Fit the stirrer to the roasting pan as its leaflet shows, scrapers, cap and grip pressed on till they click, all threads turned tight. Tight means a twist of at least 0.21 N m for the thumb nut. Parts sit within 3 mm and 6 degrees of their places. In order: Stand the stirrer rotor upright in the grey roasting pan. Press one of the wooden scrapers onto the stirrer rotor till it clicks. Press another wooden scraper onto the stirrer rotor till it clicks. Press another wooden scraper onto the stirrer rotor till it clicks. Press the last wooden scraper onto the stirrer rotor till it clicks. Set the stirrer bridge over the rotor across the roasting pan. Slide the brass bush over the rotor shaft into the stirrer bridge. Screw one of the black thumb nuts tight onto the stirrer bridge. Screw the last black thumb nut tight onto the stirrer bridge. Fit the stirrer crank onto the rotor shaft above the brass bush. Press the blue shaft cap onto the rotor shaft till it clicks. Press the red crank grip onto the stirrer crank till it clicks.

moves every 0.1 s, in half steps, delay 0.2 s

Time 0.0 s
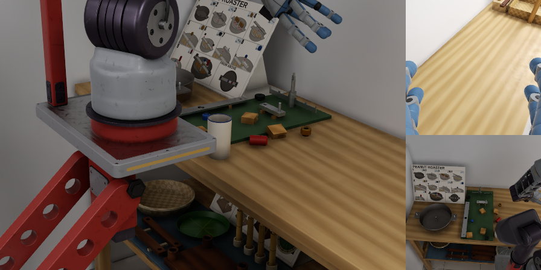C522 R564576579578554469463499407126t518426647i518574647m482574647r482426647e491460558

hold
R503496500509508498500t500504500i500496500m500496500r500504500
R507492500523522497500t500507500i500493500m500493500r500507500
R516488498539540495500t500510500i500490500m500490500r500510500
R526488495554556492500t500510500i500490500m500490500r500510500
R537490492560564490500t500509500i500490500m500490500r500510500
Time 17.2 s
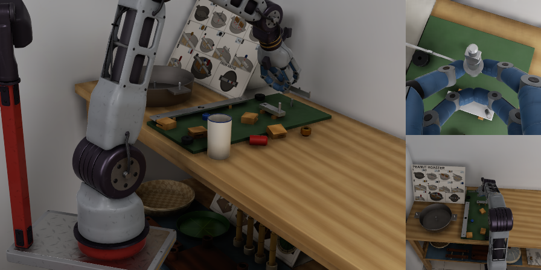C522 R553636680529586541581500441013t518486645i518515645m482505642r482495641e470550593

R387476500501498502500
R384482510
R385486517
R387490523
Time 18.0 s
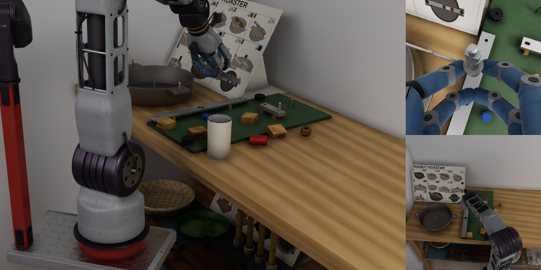C522 R504629684530586541581500442013t518486645i518515645m482505642r482495641e451547575

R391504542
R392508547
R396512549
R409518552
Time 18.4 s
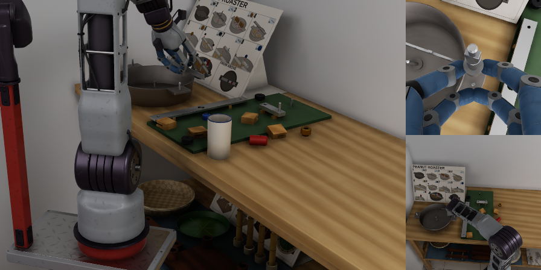C522 R484630692530586540581499441013t518486645i518515645m482505642r482495641e451547576

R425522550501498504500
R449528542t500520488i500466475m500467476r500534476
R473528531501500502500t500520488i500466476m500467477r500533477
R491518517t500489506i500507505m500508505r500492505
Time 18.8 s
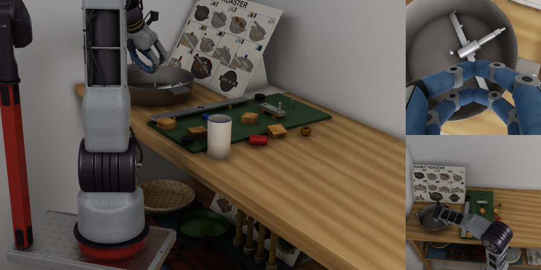C522 R464635703529587541581500442000t518496641i518505642m482505642r482495642e451547589

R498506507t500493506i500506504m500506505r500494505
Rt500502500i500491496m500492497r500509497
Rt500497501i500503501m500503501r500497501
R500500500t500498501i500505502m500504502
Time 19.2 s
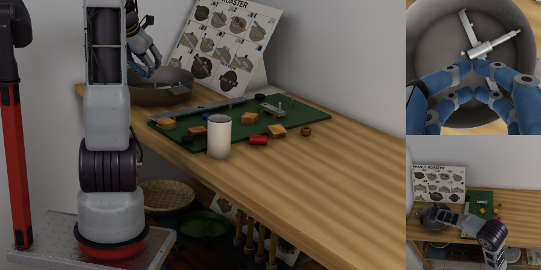C522 R463637706529587541581500442000t518491646i518507645m482507645r482493645e450548592

R502498503496512508500t500493502i500510503m500509502r500491502
R506494505489526518500t500492501i500511501m500510501r500490501
R516494511480544533500t500490500i500511500m500511500r500489500
R528496517473560548500t500489500i500512500m500512500r500488500
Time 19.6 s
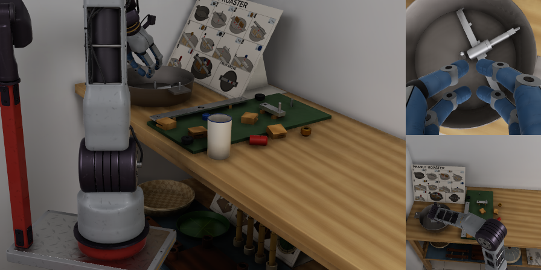C522 R463637706527590535575503434013t518485647i518514647m482514647r482486646e450548595

R537500522472564559500t500492500i500509500m500509500r500491500
R540504523474564565500
R540508523478560570500
R541512521483556573500
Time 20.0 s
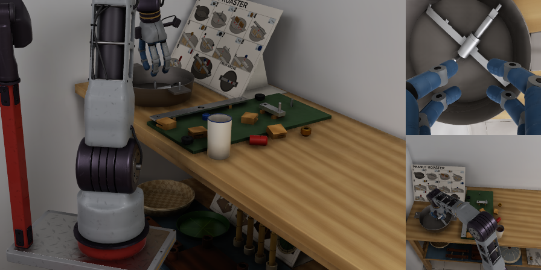C522 R469637709496599509534510406035t518474647i518526646m482526647r482475646e457553612

R539514518489550571500r500499500
R534518515495542566500
R524520509501532557500
R515520506503524543500
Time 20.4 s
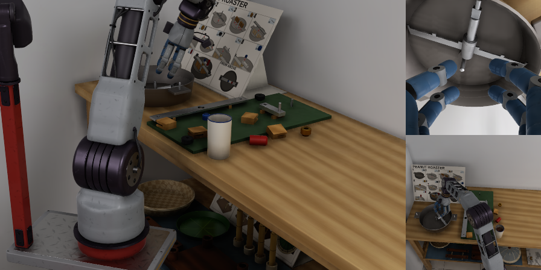C522 R475639713454589509495507400036t518474647i518526646m482526647r482474646e468558621

R507512502504514525500
R503506500502506509500
hold
hold
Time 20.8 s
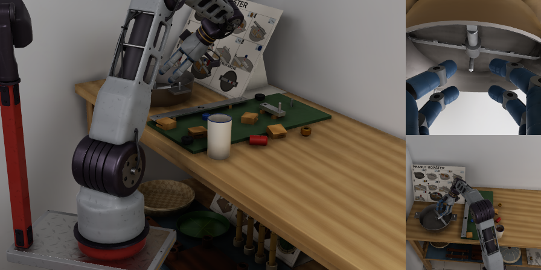C522 R477641715434573519478505403036t518474647i518526646m482526647r482473646e477562624

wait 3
R500500497
hold
hold
R496518505501498504500
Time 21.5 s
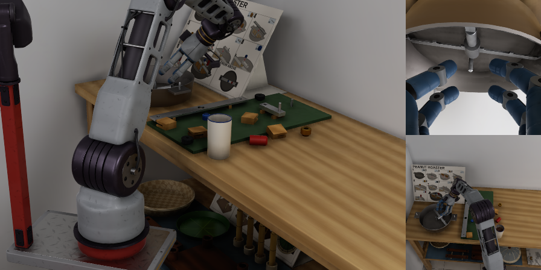C522 R477642714434573519478505403036t518474647i518526646m482526647r482473646e477562624

R492534509500498507500
R490538507
R494530502501500502500
R496526501
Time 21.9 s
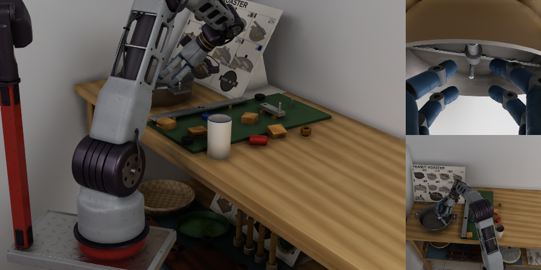C522 R476647716432571518479505402036t518474647i518526646m482526647r482473646e478564627

R498518501
R498510501
hold
hold
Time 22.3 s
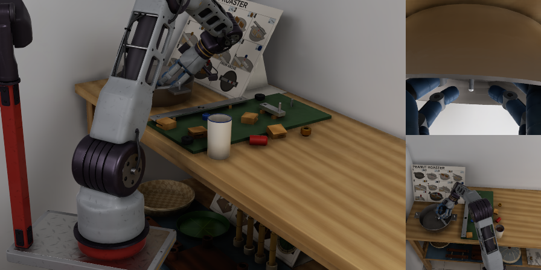C522 R475651716432571519479505402036t518474647i518526646m482526647r482473646e479565629

hold
Rt500504500i500497500m500497500r500503500
Rt500507500i500493500m500493500r500506500
Rt500510500i500490500m500490500r500510500
Rt500511500i500489500m500489500r500511500
Rt500505500i500493500m500495500r500510500
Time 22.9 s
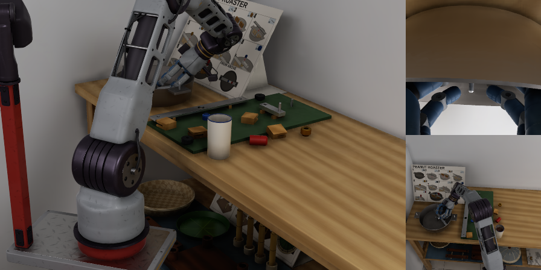C522 R475651716432571519479505402024t518480647i518521647m482521647r482479646e479565629

Rt500500499i500501500m500495500r500505500
Rt500504499i500497499m500498500r500501500
Rt500516494i500479491m500481492r500516492
Rt500528486i500463479m500467479r500532480
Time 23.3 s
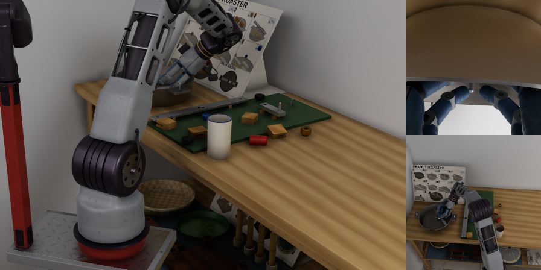C522 R475651716432571519479505402019t518483647i518518647m482514647r482487647e479565628

Rt500534479i500454468m500461471r500539471
R502494499t500532481i500456471m500469477r500531478
R502484499t500531482i500457472m500470480r500530480
R500472497i500458473m500471480
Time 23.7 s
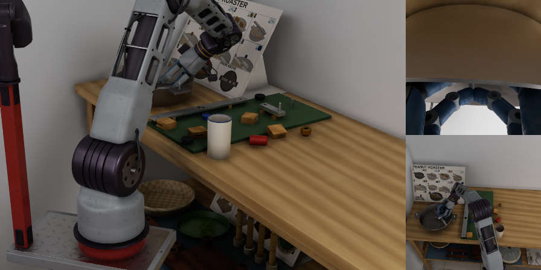C522 R475651716432571519479505402014t518486646i518517646m482504642r482495642e479565629

R499460498t500530483i500458474r500529481
R500454500502496496500i500459474
R497450500505490486500i500459475m500472481r500528482
R492454496508482474500t500529484
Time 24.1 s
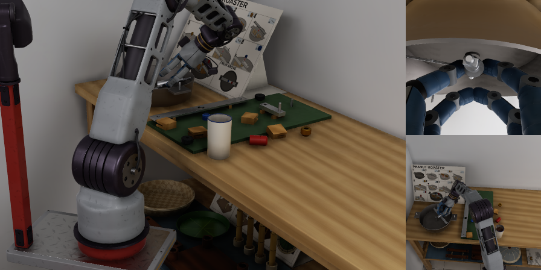C522 R475643716432571518480506402014t518486646i518516646m482505642r482495642e477563626

R485462494513472458500
R480472493516466448500
R474478489516464445500i500460476m500473482r500527482
R473484488517464447500
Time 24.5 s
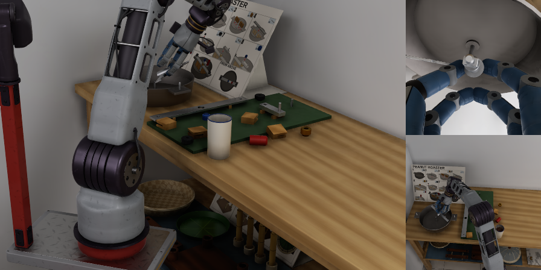C522 R473636715448584515498516401014t518486646i518516646m482505642r482495642e472559622

R473486488517464447500
R472492486516464445500
R472494486516464445500
R472498486517464447500
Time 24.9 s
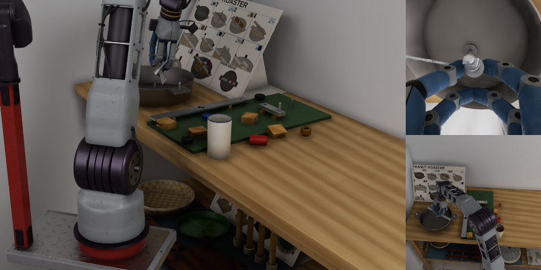C522 R469634712482597517533522408014t518486646i518516646m482505642r482495642e461553612

R472502486517464447500
R475508487517466449500
R479512489515470454500
R484512492512476463500
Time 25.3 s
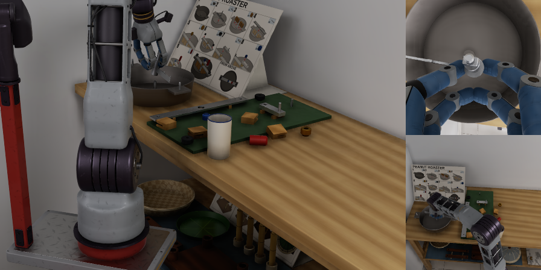C522 R463635709518593531567511427014t518486646i518516646m482505642r482495642e452549598

R489512496509482473500
R495508496505488484500
R499504498
hold
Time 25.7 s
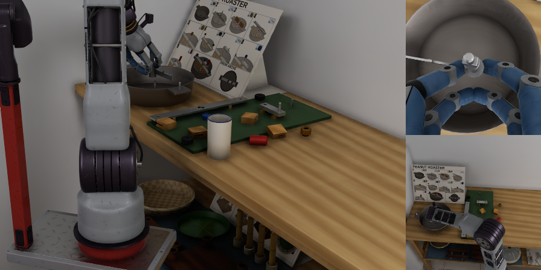C522 R462637708532585541578500438014t518486646i518516646m482505642r482495642e450548594

hold
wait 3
R502500499
hold
hold
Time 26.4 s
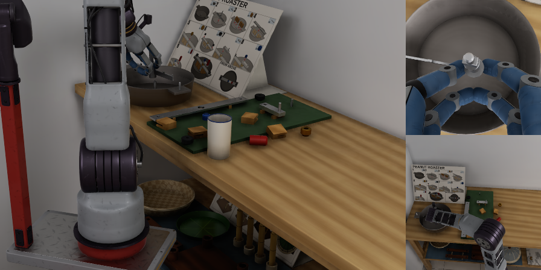C522 R462637708532585541578500438014t518486646i518516646m482505642r482495642e450548594

R500498500
hold
R501498502
R502500513499498506500
R504502525497496510500
R506502528
R507500525500498503500
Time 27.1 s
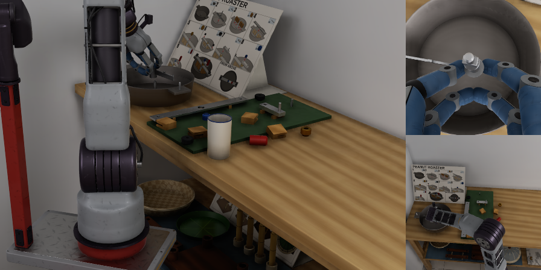C522 R462637709531586541579501438014t518486646i518516646m482505642r482495642e450548595

R505508519501500502500
R504518512
R502520506
R500516503
